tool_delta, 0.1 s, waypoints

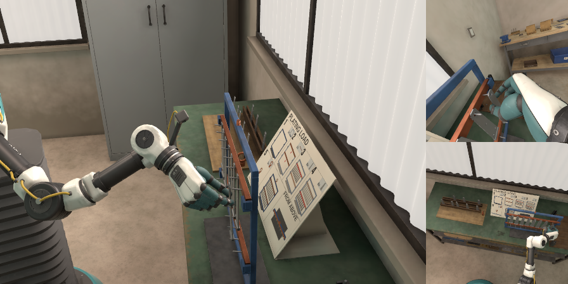R 16 584 779, 82 57 7, 10 -2 -100, 8, tips 15 31 124, 15 64 125, 7 44 67, -10 42 59, -22 41 54. Base. Camera 1681, -2 49 87, 100 3 0

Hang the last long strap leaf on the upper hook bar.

R502499504500500500492t501505499i501495499m500500500r501499501l500500501 B500500500
